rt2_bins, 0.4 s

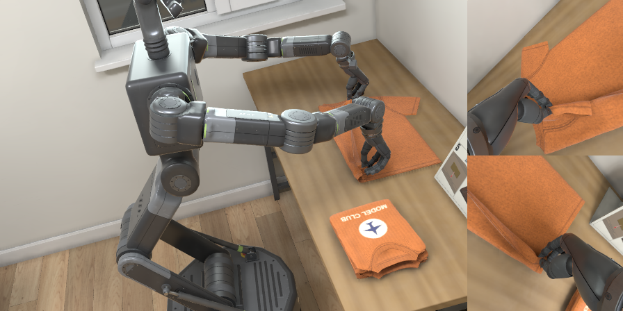R 540 -54 44, -54 -7 -84, 83 10 -55, 0, tips 18 49 121, 24 60 126, 4 53 124, -12 51 122, -28 52 109. L 581 304 73, -39 -5 -92, -91 -11 39, 0, tips 15 -40 125, 22 -50 126, 8 -50 126, -12 -47 122, -28 -49 109. Base. Camera 260 -1409 1174, -7 80 -59, 98 -5 -19

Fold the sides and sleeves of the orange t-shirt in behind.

0 130 128 122 128 141 128 255 128 128 128 128 128 128 128 128 128 128 128 128 128 128 128 134 129 105 127 137 128 255 128 128 128 128 128 128 128 128 128 128 128 128 128 128 128 128 128 128
